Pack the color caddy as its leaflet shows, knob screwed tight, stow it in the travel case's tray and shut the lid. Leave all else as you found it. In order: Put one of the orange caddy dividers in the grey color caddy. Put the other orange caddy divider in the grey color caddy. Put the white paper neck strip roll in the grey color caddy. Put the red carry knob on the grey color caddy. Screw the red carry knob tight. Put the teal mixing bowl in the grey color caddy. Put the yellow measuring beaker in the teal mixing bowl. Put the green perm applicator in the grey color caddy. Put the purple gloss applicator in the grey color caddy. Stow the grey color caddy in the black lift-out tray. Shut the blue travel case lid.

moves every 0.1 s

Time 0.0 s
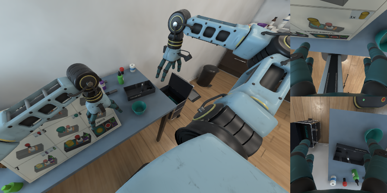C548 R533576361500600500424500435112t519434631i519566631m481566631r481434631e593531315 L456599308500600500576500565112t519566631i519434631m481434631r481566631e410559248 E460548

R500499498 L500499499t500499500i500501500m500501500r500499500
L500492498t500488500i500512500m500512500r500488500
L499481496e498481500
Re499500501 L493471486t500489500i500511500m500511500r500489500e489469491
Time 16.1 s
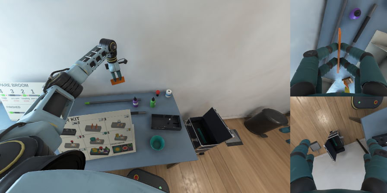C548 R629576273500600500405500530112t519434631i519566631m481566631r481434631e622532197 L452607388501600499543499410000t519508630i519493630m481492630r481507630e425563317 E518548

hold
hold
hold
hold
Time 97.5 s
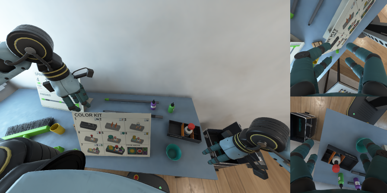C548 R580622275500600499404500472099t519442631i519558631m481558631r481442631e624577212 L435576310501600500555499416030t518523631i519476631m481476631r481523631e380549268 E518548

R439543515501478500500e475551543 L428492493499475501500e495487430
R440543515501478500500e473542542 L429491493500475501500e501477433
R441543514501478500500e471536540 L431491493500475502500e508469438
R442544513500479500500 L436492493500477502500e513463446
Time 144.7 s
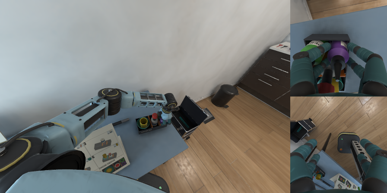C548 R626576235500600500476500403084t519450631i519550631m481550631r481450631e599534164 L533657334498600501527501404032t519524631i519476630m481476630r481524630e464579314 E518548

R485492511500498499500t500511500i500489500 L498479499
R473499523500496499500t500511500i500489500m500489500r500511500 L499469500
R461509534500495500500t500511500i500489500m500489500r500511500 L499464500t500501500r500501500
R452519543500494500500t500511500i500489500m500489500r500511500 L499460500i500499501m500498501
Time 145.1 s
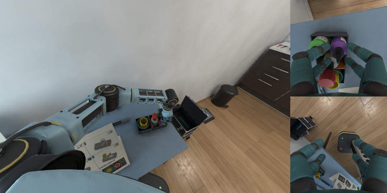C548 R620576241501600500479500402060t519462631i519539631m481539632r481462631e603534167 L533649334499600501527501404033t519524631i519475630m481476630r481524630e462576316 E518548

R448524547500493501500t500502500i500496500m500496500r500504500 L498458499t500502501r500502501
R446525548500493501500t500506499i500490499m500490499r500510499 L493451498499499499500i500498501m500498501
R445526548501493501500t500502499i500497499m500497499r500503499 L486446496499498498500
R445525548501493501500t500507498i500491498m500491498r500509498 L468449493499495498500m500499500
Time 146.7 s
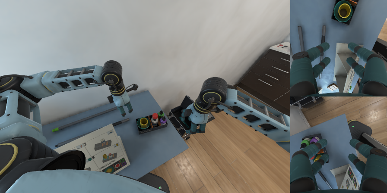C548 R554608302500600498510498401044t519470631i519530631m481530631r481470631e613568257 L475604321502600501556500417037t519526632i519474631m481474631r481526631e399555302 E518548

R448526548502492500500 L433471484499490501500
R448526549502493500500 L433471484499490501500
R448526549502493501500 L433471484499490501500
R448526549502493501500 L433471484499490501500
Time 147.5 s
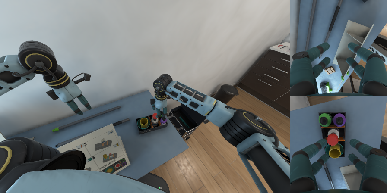C548 R520627333501600498526498404044t519470631i519530631m481530631r481470631e577572280 L430584311501600501574500433037t519526632i519474631m481474631r481526631e379550259 E518548

R487533515 L434471484499490501500e500492444
R497524506 L436472484499490501500e505479446
R501513502502500501500 L441474484499490501500e509471451
L453483487e510472461
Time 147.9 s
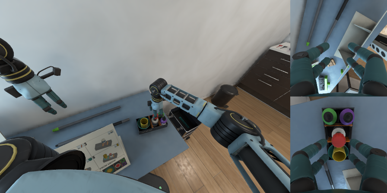C548 R518634336501600499527499404044t519470631i519530631m481530631r481470631e571574281 L411576307502600500581499441037t519526632i519474631m481474631r481526631e380546242 E518548

L467494491500495502500e510475471
L481500495500497501500e507483483
hold
hold
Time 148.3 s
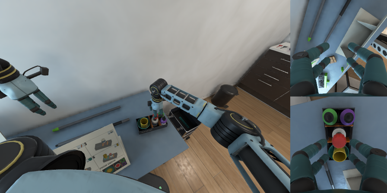C548 R518635336500600500527500404044t519470631i519530631m481530631r481470631e571575281 L404576306501600500583499444037t519526632i519474631m481474631r481526631e383540234 E518548

hold
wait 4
L502500498
hold
hold
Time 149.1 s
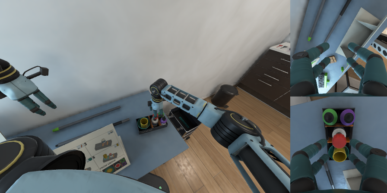C548 R518635336500600500527500404044t519470631i519530631m481530631r481470631e571575281 L404576305501600500583499444037t519526632i519474631m481474631r481526631e383539234 E518548

L502499498
hold
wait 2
R503506498t500505500i500495500m500495500r500505500
R505512498
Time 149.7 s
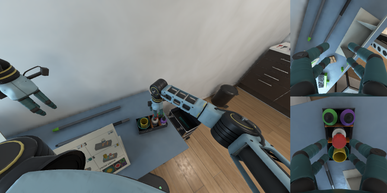C548 R518636336500600500527500404041t519472631i519529631m481529631r481472631e571575281 L404576305501600500583499444037t519526632i519474631m481474631r481526631e383539234 E518548

R505520498500499500500t500501500i500498500m500499500r500501500
R504524499t500509497i500486496m500486496r500513497
R502525499t500501500i500498500m500498500r500501500
R501522499t500509498i500488497m500488497r500511497
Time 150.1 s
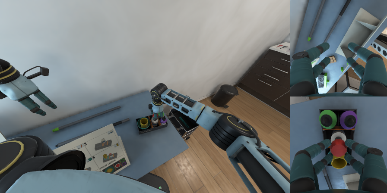C548 R519642336500600499528499404027t519478630i519521630m481521630r481479630e570578280 L404576305501600500583499444037t519526632i519474631m481474631r481526631e383539234 E518548

R500514498t500497501i500504501m500504501r500496501
Ri500504501m500504501
Rm500507502
R501501499t500505501i500495501m500496501r500504501
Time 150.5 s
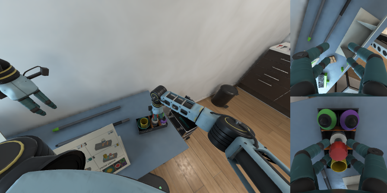C548 R519646336500600500528500404032t519475631i519524631m481524631r481476631e570579279 L404576305501600500583499444037t519526632i519474631m481474631r481526631e383539234 E518548

Rt500511500i500489500m500489500r500511500
Rt500512500i500488500m500488500r500511500
Rt500504499i500494499m500494499r500505499
Rt500512494i500480490m500479490r500520491
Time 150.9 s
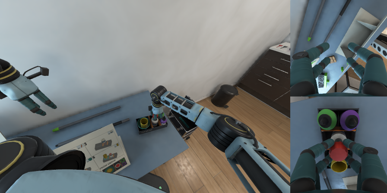C548 R519646336500600500528500404017t519483631i519516632m481517632r481482631e570579280 L404576305501600500583499444037t519526632i519474631m481474631r481526631e383539234 E518548

Rt499523487i500465477m500464477r500535478
Rt499521488i500467479m500466479r500533480
Rt499520490r500533481
Ri500468480m500467479r500533480
Rt499519490
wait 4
R500496499
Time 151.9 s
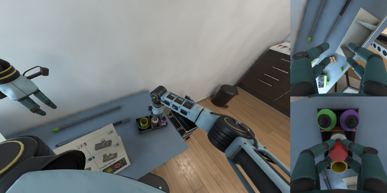C548 R519646336500600500528500404010t519487629i519513630m481515630r481485630e569579279 L404576305501600500583499444037t519526632i519474631m481474631r481526631e383539234 E518548

hold
hold
hold
R501497498
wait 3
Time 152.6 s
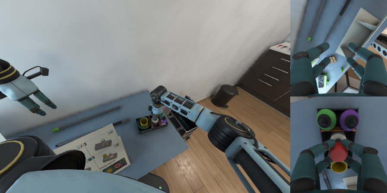C548 R519646336500600500528500404010t519487629i519513630m481515630r481485630e570579279 L404576305501600500583499444037t519526632i519474631m481474631r481526631e383539233 E518548

R501487498501499500500
R500477498501496500500
R501472498501488500500t499521489i500467478m500465477r500534478
R501473497500479500500t499522488i500465476m500463475r500536476
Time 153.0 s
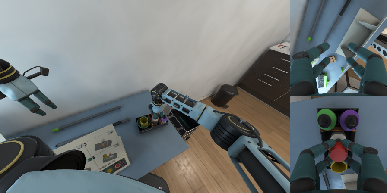C548 R519640336500600501535501406010t519487629i519513630m481515630r481485630e571577280 L404576305501600500583499444037t519526632i519474631m481474631r481526631e383539233 E518548

R503475494500472500500t499525486i500462472m500460471r500539472
R504478489500468500500t499526484i500460469m500459468r500541469
R507483481500467500500m500459468
R509487473500466500500
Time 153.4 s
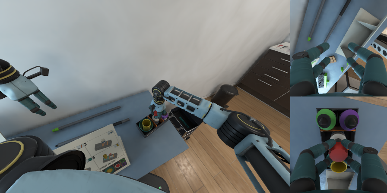C548 R520634332500600501564501423009t520487629i519513630m481514630r481485630e576574280 L404576305501600500583499444037t519526632i519474631m481474631r481526631e383539233 E518548

R511490468500466500500
R512491466500466500500
R513491465500466500500
R513492465499466499500
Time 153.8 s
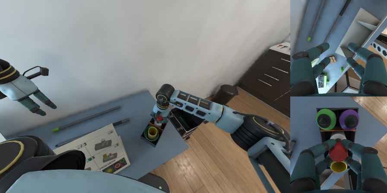C548 R524632323499600501588501452009t520487628i519513630m481514630r481485630e585573277 L404576305501600500583499444037t519526632i519474631m481474631r481526631e383539234 E518548

R512492465499466499500
R512492465499466499500
R512491465500466500500
R513492465500466500500
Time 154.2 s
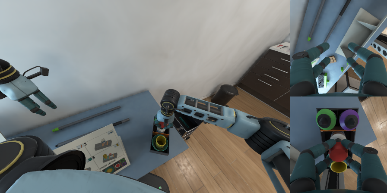C548 R528630312500600501599500488009t520487628i519513630m481514630r481485630e593572274 L404576305501600500583499444037t519526632i519474631m481474631r481526631e383539234 E518548

R512492466500467500500
R511492468499469500500
R509493473499474500500
R507494479499480500500
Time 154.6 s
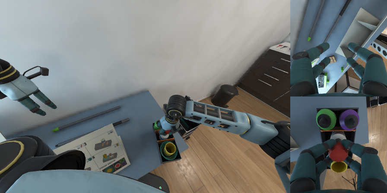C548 R530628304500600501598500517009t520487628i519513630m481514630r481485630e600570270 L404576305501600500583499444037t519526632i519474631m481474631r481526631e382539234 E518548

R505496487500488500500
hold
R501498497500498500500
hold
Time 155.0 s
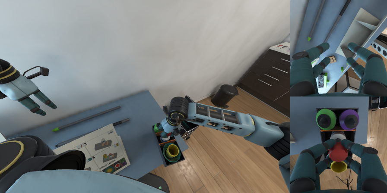C548 R532628301500600501596500528009t520487628i519513630m481514630r481485630e601569269 L404576305501600500583499444037t519526632i519474631m481474631r481526631e382539234 E518548

hold
R501498499500500500500
hold
B500499501
B500495505
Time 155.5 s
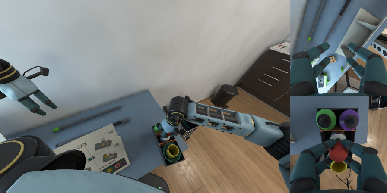C548 R532628301500600500596500528009t520487628i519513630m481514630r481485630e601569269 L404576305501600500583499444037t519526632i519474631m481474631r481526631e383539234 E518548

R501497498 B501488511
B502482517
B502476523
B503470528
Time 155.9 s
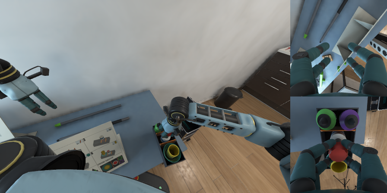C548 R532628300500600500596500528009t520487628i519513630m481514630r481485630e601569268 L405576305501600500583499444037t519526632i519474631m481474631r481526631e382539235 E518548

B504463534
B504458539
L501499499 B505454544
B506449549
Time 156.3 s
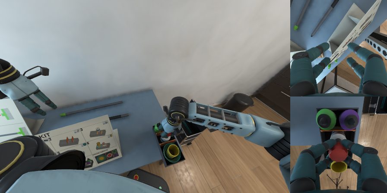C548 R532628301500600500596500528009t520487628i519513630m481514630r481485630e600569268 L405576305501600500583499444037t519526632i519474631m481474631r481526631e381539237 E518548

B507444553
B507440557
B508436560
R501498499 B508433564
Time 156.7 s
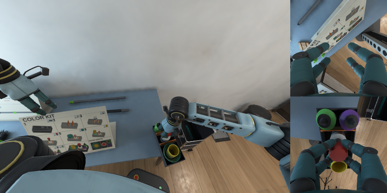C548 R532628301500600500596500528009t520487628i519513630m481514630r481485630e600569267 L404576306501600500583499444037t519526632i519474631m481474631r481526631e380539238 E518548

B509430566
B509428568
B510426570
B510425571
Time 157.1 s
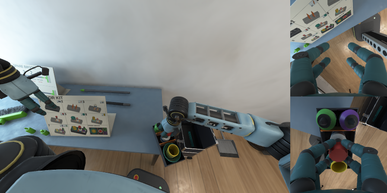C548 R532628301500600500596500528009t520487628i519513630m481514630r481485630e599569268 L404576306501600500583499444037t519526632i519474631m481474631r481526631e379540239 E518548

B510425572
B510425572
B510424572
B510425571
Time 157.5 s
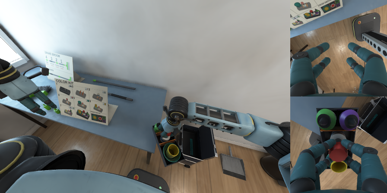C548 R532628301500600500596500528009t520487628i519513630m481514630r481485630e602569269 L404576306501600500583499444037t519526632i519474631m481474631r481526631e383540234 E518548

B510427570
B510429568
B509430566
B508433563
